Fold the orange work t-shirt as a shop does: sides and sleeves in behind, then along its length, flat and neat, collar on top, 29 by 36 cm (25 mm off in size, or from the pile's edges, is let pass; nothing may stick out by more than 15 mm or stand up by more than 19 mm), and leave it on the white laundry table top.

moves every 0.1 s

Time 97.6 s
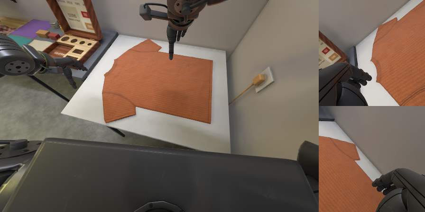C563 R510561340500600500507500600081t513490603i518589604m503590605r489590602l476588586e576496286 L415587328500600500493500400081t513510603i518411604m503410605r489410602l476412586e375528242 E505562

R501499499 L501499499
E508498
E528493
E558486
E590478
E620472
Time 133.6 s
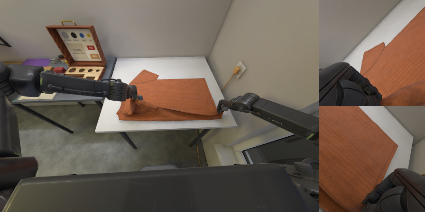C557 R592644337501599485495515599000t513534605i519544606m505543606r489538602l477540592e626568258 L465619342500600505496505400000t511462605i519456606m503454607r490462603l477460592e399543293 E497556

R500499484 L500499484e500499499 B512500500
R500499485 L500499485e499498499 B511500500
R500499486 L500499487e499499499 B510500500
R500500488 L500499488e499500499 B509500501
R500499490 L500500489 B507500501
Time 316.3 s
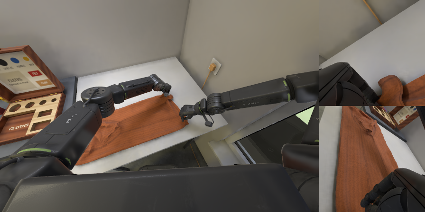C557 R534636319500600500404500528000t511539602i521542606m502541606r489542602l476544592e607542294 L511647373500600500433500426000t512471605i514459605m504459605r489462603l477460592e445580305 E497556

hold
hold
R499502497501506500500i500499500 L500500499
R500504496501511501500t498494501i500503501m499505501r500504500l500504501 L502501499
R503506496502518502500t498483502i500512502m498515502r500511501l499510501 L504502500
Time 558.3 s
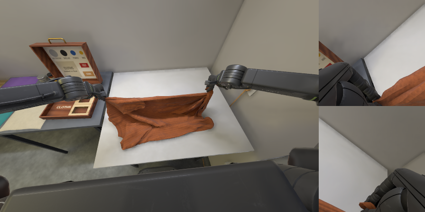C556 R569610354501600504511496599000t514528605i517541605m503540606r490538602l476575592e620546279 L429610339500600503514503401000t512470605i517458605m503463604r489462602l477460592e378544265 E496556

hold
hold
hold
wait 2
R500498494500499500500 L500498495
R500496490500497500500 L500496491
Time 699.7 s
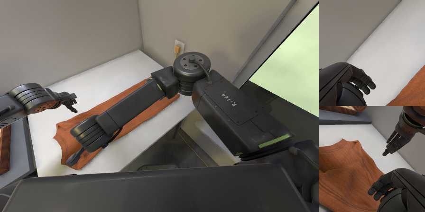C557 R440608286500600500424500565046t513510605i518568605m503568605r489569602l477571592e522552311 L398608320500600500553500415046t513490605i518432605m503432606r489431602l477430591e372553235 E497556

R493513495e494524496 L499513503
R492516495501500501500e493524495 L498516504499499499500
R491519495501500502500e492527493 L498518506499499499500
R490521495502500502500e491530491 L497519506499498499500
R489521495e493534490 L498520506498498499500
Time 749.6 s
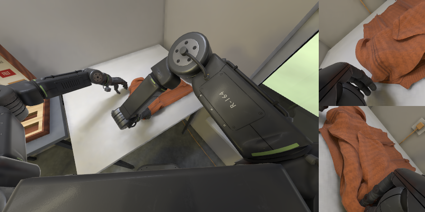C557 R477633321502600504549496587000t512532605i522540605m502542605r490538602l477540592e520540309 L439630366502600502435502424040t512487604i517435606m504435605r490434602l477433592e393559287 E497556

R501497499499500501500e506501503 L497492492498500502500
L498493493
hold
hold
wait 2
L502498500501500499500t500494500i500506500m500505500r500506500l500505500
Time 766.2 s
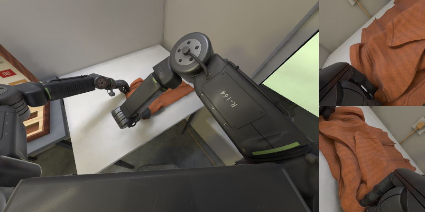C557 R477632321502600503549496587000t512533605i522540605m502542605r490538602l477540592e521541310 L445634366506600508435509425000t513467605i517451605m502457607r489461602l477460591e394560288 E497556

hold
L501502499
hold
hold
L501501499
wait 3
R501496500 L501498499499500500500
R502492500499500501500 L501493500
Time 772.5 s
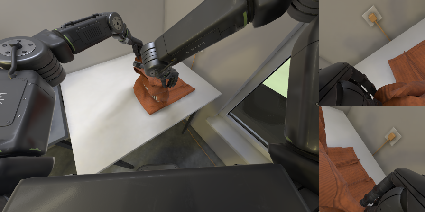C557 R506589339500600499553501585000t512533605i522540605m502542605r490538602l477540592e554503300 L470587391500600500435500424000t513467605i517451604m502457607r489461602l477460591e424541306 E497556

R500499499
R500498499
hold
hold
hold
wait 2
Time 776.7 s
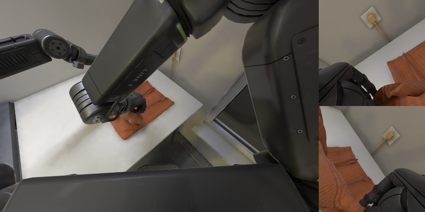C557 R476589304500600500543500590000t512533605i522540605m502542605r490538602l477540592e526501292 L434587351500600500444500417000t513467605i517451604m502457607r489461602l477460591e381538269 E497556

R493499488500499500500 L492498487 B507495496
R494499491 L493499490500499500500 B506496497
R496499492 L495499491 B505497498
R497500493500499500500 L496499493 B504498498
R498500495 L497500495
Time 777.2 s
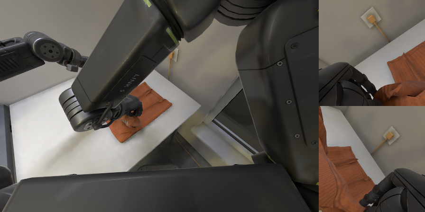C557 R473589301500600500542500591000t512533605i522540605m502542605r490538602l477540592e523501291 L431587348500600500444500417000t513467605i517451604m502457607r489461602l477460591e379539265 E497556

L499499496 B501499499
hold
hold
hold
hold
hold
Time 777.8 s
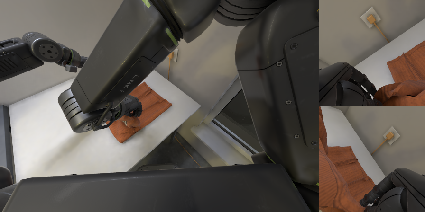C557 R473589301500600500542500591000t512533605i522540605m502542605r490538602l477540592e523501291 L431587347500600500444500417000t513467605i517451604m502457607r489461602l477460591e379540265 E497556

hold
R504499501e504503505 L504499501
R506499504499500501500e508505509 L506499504
R508500506e512507513 L509499507499500501500
R510501507e513507513 L511499509
R511500508499499501500e514507513 L512500510499499501500
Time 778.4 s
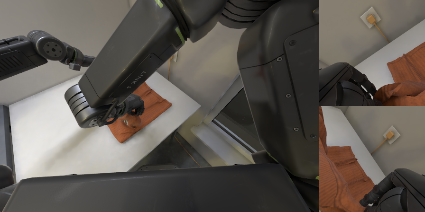C557 R475589303499600499542502591000t512533605i522540605m502542605r490538602l477540592e527503294 L433587350500600499444499417000t513467605i517451604m502457607r489461602l477460591e381539268 E497556

R511500509498499501500e516506512 L512500510499499501500
R512500510e517506512 L513500510499499501500
R513501510498500501500e517507512 L513500511499499502500
R513502511498500501500e518507512 L514500512499499502500
R513502511498500501500e518507511 L515501513499499502500
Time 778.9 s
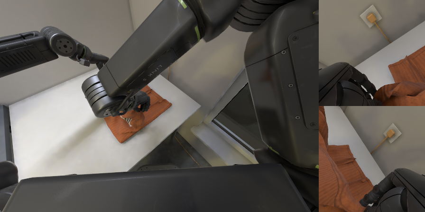C557 R480589307498600496541505591000t512533605i522540605m502542605r490538602l477540592e534505300 L438588355498600497446496416000t513467605i517451604m502457607r489461602l477460591e385537275 E497556

R514504512498500501500 L516502513498500501500
R515505512498500501500 L516503514498500501500
R515508512497500501500e514500503 L516505514498500501500
R515509511e510495498 L517508514498500502500
R514511511498500501500e506493496 L517510513498500502500
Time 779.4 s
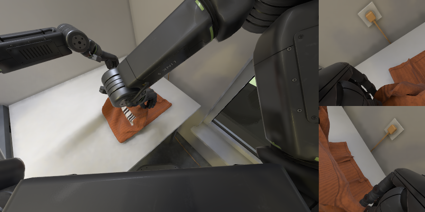C557 R485592313497600492541509591000t512533605i522540605m502542605r490538602l477540592e541506302 L444590361496600493446492416000t513467605i517451604m502457607r489461602l477460591e391536283 E497556

R514512511498500502500e508497499 L516511513498500502500
R514513512497500502500e510502504 L516512513498500502500
R514513511 L516513513498500502500
R514513510497500501500 L516514512498500502500
R513513509498500501500 L514515510498500502500
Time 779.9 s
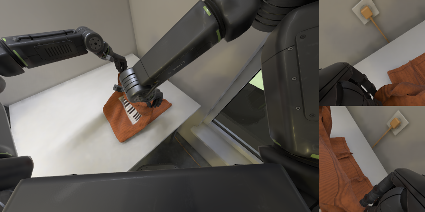C557 R490598318495599488541513590000t512533605i522540605m502542605r490538602l477540592e544507303 L450596367493599489446487417000t513467605i517451604m502457607r489461602l477460591e399537291 E497556

R512514509497500501500 L513514509498500502500
R510514508497500502500 L512514509497500502500
R510514508497500502500 L511514508497500502500
R509514507497500502500 L511515508497500502500
R509514506 L510515507498500502500
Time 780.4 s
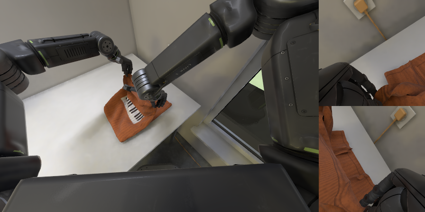C557 R494604321492598483540518590000t511533605i522540605m502542605r490538602l477540592e549511306 L455602371490598485447482417000t513466605i517451604m502457607r489461602l477460591e406541297 E497556

R509514505498500501500e511517510 L509515506498500502500
R507514504498500501500e513519511 L508515505498500502500
R507513504497500501500e513519510 L507514504498500502500
R506512504498500501500e510516508 L506514504
R505511503498500501500 L506512503499500501500
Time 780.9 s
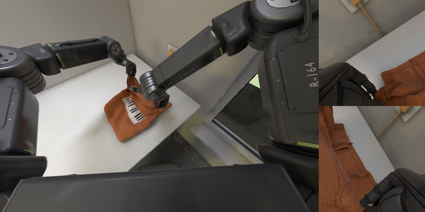C557 R497610324491597479540522589000t511533605i522540605m502542605r490538602l477540592e553518310 L458609374488597481447478418000t513466605i517451604m502457607r489461602l477460591e412544301 E497556

R504511502 L505511502499500501500
R504509502499500501500e508515506 L504510501498500501500
R503506501499500501500e507511504
hold
hold
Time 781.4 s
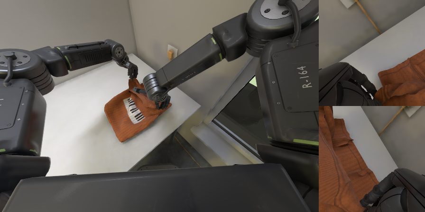C557 R498614325490597477539525588000t511533605i522540605m502542605r490538602l477540592e556522312 L459613375487597479447475419000t513466605i517451604m502457607r489461602l477460591e414546303 E497556

L501499499
hold
hold
hold
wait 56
R501501500499500500500 L502501501500500501500
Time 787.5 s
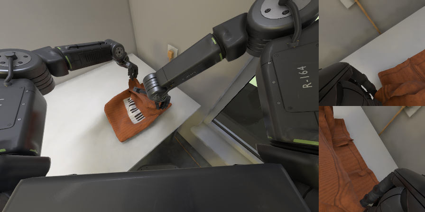C557 R498614325490597478540525588000t511533605i522540605m502542605r490538602l477540592e556522312 L459613375487597479447475419000t513466605i517451604m502457607r489461602l477460591e415546303 E497556

R502503502498500501500 L504502503499500501500
R503505504497500502500e510511504 L505505505498500501500
R505507505496500502500e512515505 L506506507498500502500
R505508506496500502500e513518505 L508507508498499502500
R505509506496500502500e513519505 L508508509498499502500
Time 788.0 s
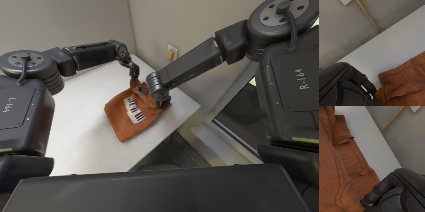C557 R499616327488596473539530587000t511533605i522540605m502542605r490538602l477540592e559526313 L461615377485596477448472419000t513466605i517451604m502457607r489461602l477460591e420549305 E497556

R505509506496500502500 L508509508498500502500
R505510505495500502500 L508510508498500502500
R505510505495500502500 L508511508498500502500
R504511505496500502500 L508512507
R504511505496500503500 L507512507499500501500
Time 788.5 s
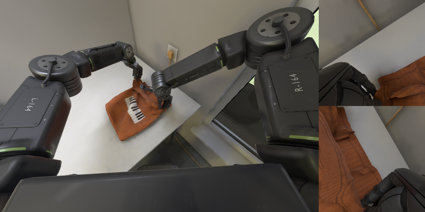C557 R501621329485593466538537585000t511533605i522540605m502542605r490538602l477540592e563532314 L464620381483595473449468420000t513466605i517451604m502457607r489461602l477460591e430554309 E497556

R504511504496500502500 L507512506
R504509504497500502500 L506511505499500501500
R503509503497500502500 L505511503
R503508502 L504509502
R502507502498500501500 L503508501500500501500
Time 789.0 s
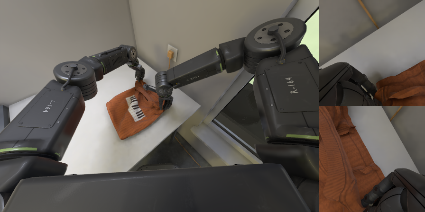C557 R502625331483591462537542583000t511533605i522540605m502542605r490538602l477540592e565536315 L466625384482594471449466421000t513466605i517451604m502457607r489461602l477460591e439559310 E497556

L502504500
L501502499
hold
hold
hold
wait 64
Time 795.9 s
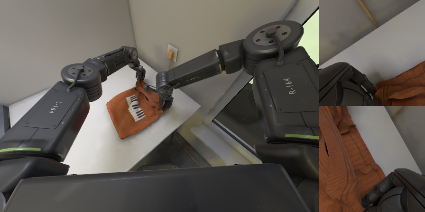C557 R502626331482590461537543582000t511533605i522540605m502542605r490538602l477540592e565537315 L467626385481594471450466421000t513466605i517451604m502457607r489461602l477460591e441561310 E497556

R499495497 L497494496
R497491495 L495490494
R495487493 L493485491500500499500
R493485492 L492483490
R493483492499500500500 L491481489e479483498
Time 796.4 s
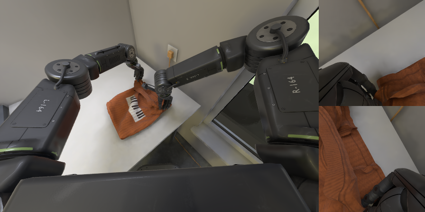C557 R501622329482590461537543582000t511533605i522540605m502542605r490538602l477540592e565535315 L464622382482594472449466421000t513466605i517451604m502457607r489461602l477460591e434557309 E497556

R492481492 L490481489
R492480491 L490479488501500499500
R491479490 L489478487
R490477489 L488476487
R489477489 L487476486
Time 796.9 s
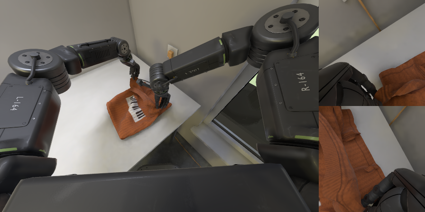C557 R497613326482590460537544582000t511533605i522540605m502542605r490538602l477540592e564530314 L460613378482595473449468420000t513466605i517451604m502457607r489461602l477460591e423549307 E497556

R489475488 L486475486499500500500
R489475488499500500500e492484496 L486473486
R488473487e490479494 L485472486498500501500
R488473487e488474491 L485471485498500501500
R487472487e488477491 L484471484498500501500
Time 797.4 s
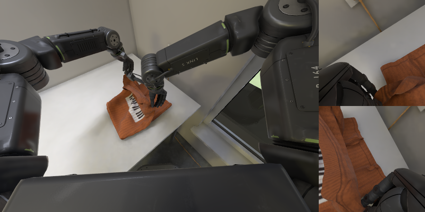C557 R492602321482590460537544582000t511533605i522540605m502542605r490538602l477540592e561522311 L453601372482594471449466421000t513466605i517451604m502457607r489461602l477460591e414541302 E497556

R487472487499500501500e490481492 L484471484498500501500e486483490
R486473486 L483472484498500501500
R485474485 L482473483498500501500
R484475484499500500500 L482474482498500501500
R482476483499500500500e485484492 L481474481497500502500
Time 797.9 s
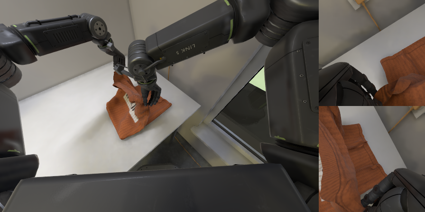C557 R485591315482589459537545581000t511533605i522540605m502542605r490538602l477540592e556514308 L446590365481593469450463422000t513466605i517451604m502457607r489461602l477460591e407534296 E497556

R481477482e482480489 L480475480
R481477482499500501500e482481489 L479476479497500502500e486484484
R480478481499500501500e483485490 L478477479e487482483
R479479480498500501500e481485489 L477478478497500502500e487483482
R479481480e479484486 L477480478e488483481
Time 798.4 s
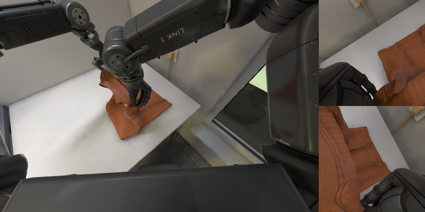C557 R476582307481588457537547580000t511533605i522540605m502542605r490538602l477540592e549507303 L436580356478591466451460423000t513466605i517451604m502457607r490461602l477460591e400528289 E497556

R479482480e480486487 L477481478497500502500e488485481
R479484480499500501500e481491490 L477484478e488489482
R479485481 L478485478497500502500e487493483
R480487481499500501500e484501498 L478487479e488493482
R480488481e485507503 L478488479497500502500e489491482
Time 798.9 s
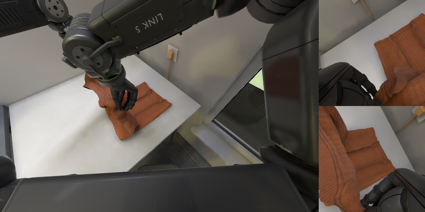C557 R467575299481588456536548580000t511533605i522540605m502542605r490538602l477540592e541502299 L426574347476590463452456424000t513466605i517451604m502457607r489461602l477460591e394523280 E497556

R480490481499500501500 L478490479e489493482
R481490481499500501500 L479491480497500502500
R481492482 L480493480
R482494482499500501500 L481495481498500501500
R483496483 L481497482
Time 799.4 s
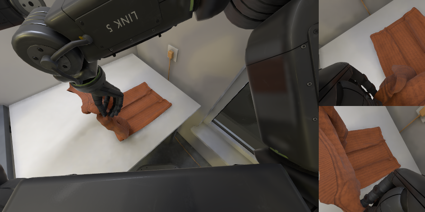C557 R458572291480587455536549579000t511533605i522540605m502542605r490538602l477540592e533503298 L417571339475588460452453426000t513466605i517451604m502457607r489461602l477460591e388521272 E497556

R484498484 L483498483e490503485
R486498486 L484498484e492499485
R487499486 L486499485e493499486
R488499488 L487499487e494499488
R490499489 L489499488e494501490
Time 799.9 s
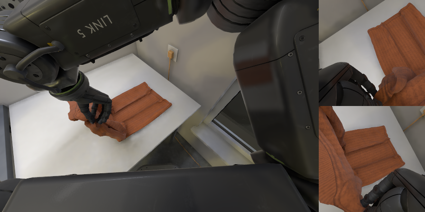C557 R453571286480587455536550579000t511533605i522540605m502542605r490538602l477540592e527504295 L410571333475588460453453426000t513466605i517451604m502457607r489461602l477460591e384522265 E497556

R494499493 L493499492e497500494
hold
R500499498
R501499499
hold
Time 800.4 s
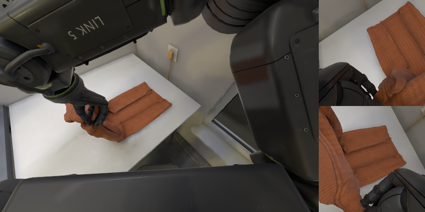C557 R451571284480587454536550579000t511533605i522540605m502542605r490538602l477540592e525504294 L408571331475588460453452426000t513466605i517451604m502457607r489461602l477460591e383522263 E497556

hold
hold
hold
hold
hold
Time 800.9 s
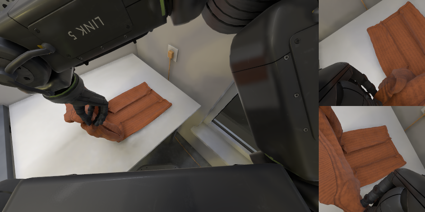C557 R451571284480587454536550579000t511533605i522540605m502542605r490538602l477540592e525504294 L408571331475588460453452426000t513466605i517451604m502457607r489461602l477460591e383522263 E497556

hold
hold
hold
hold
hold
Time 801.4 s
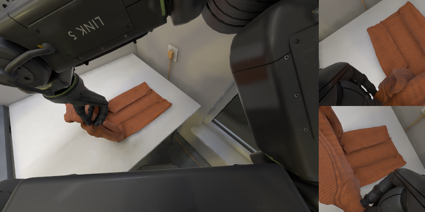C557 R451571284480587454536550579000t511533605i522540605m502542605r490538602l477540592e525504294 L408571331475588460453452426000t513466605i517451604m502457607r489461602l477460591e383522263 E497556

hold
hold
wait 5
L497499495502501499500
R501500498 L493499491504501498500
R500501498 L489499487506500497500
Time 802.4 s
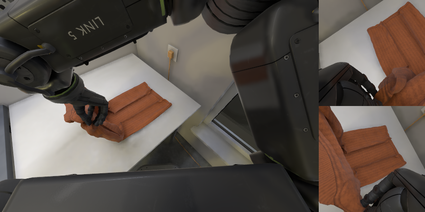C557 R451571284480587454536550579000t511533605i522540605m502542605r490538602l477540592e525504294 L407571330475589461452454425000t513466605i517451604m502457607r489461602l477460591e382523260 E497556

L487500485507500496500
R500501498 L486501483508500495500
R500501498 L485502482509500494500
R500501497 L485503482510500493500
R499501497 L485504481511500493500
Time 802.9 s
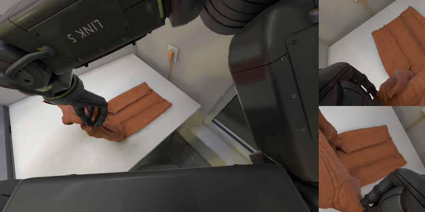C557 R450572284480587454536550579000t511533605i522540605m502542605r490538602l477540592e524504294 L402572325482594471449466421000t513466605i517451604m502457607r489461602l477460591e375534248 E497556

R499502497 L486506481511500493500
L486507481510500494500
R500502498 L487511480509500494500
R500502498 L487514480509501494500e497540470
R499502497 L488518480508500494500e500536467
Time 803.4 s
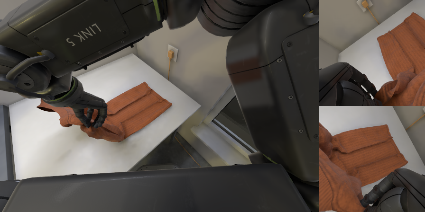C557 R450573283480587454536550579000t511533605i522540605m502542605r490538602l477540592e523505294 L396576318491599487447484417000t513466605i517451604m502457607r489461602l477460591e372552234 E497556

L490520481508500495500e503530470
R500501497 L493520485507500495500e504523472
R500501498 L496519489507500496500e504515476
R500501498 L500518493e503508483
R500501498 L502518496e502504489
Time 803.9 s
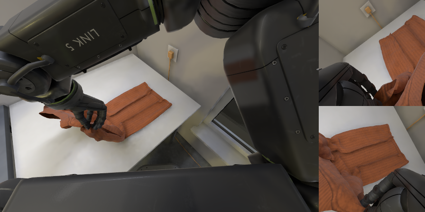C556 R449574283480587454536550579000t511533605i522540605m502542605r490538602l477540592e523505294 L392585312499600499446498416000t513466605i517451604m502457607r489461602l477460591e373562223 E497556

R500500498 L503515498e501501494
R500501498 L504513499
L503508499
hold
hold
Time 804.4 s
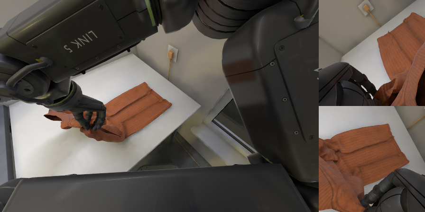C557 R448575282480587454536550579000t511533605i522540605m502542605r490538602l477540592e522505294 L393591311499600499446499416000t513466605i517451604m502457607r489461602l477460591e374562221 E497556

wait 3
R502499499 L502499500
hold
hold
L502499500
hold
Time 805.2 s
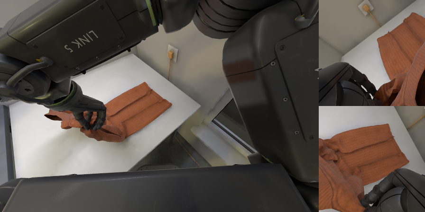C557 R449575282480587454536550579000t511533605i522540605m502542605r490538602l477540592e522505294 L393591312499600499446499416000t513466605i517451604m502457607r490461602l477460591e373562221 E497556

hold
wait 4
L501496499501500500500
L500494499
L499490500
L499488500500500499500
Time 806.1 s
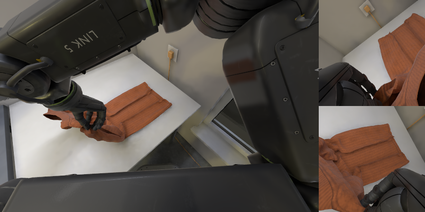C556 R449575282480587454536550579000t511533605i522540605m502542605r490538602l477540592e522505294 L393589312499600500446500416000t513466605i517451604m502457607r489461602l477460591e373562222 E497556

L499487501
L500487501
L500486501
L501486502
L502487503
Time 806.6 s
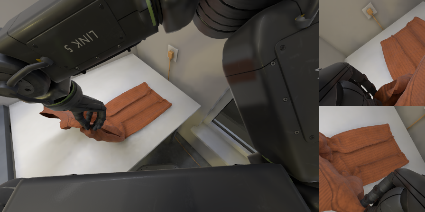C556 R449575282480587454536550579000t511533605i522540605m502542605r490538602l477540592e522505294 L392583313500600500446500416000t513466605i517451604m502457607r489461602l477460591e373560223 E497556

L503489505500500501500
L504490505499500501500
L504492504
L504494502
hold
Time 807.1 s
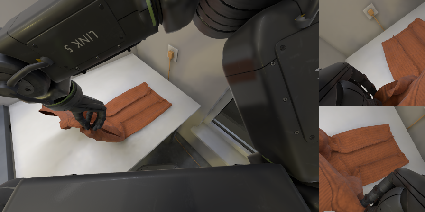C557 R449575282480587454536550579000t511533605i522540605m502542605r490538602l477540592e522505294 L393580315500600499446499416000t513466605i517451604m502457607r489461602l477460591e372557226 E497556

hold
L501499499
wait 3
R502499500 L503499502499500501500
R503499500 L506498505498500502500
R503500501 L509498508497500502500
